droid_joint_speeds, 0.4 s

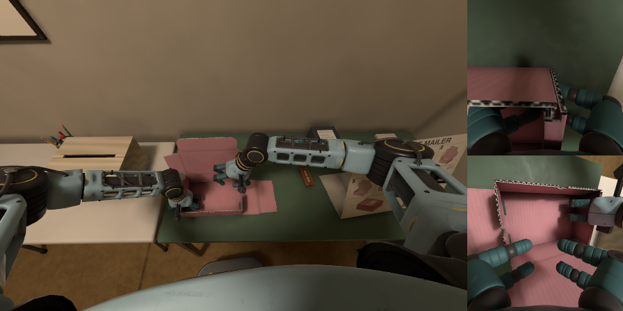R joints 60 38 -89 104 70 -56 -19, 415 -25 117, 4 41 -91, 8 91 42, 30, tips 19 -24 109, 19 23 109, -19 23 109, -19 -23 109. L joints 70 34 -119 94 66 -52 -22, 386 148 -7, 0 -1 -100, 9 100 -1, 12, tips 19 15 109, 19 -13 107, -19 -14 107, -19 15 109. Torso joints 794. Base. Head -8 55. Camera 124 -11 703, 57 -8 -82, -14 -99 0

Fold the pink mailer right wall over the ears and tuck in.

[0.04, 0.46, -0.15, 0.18, -0.04, -0.11, -0.19, 0.73, 0.000, 0.000, 0.000, 0.000, 0.000, 0.000, 0.000, 0.000, 0.000, 0.000, 0.000, 0.000, 0.00, 0.00, 0.00, 0.00, 0.00, 0.00, 0.00, 0.87, 0.000, 0.000, 0.000, 0.000, -0.003, 0.002, 0.000, 0.002, 0.000, 0.000, 0.000, 0.000, -0.002, 0.000, 0.000, 0.000, 0.00, 0.00]
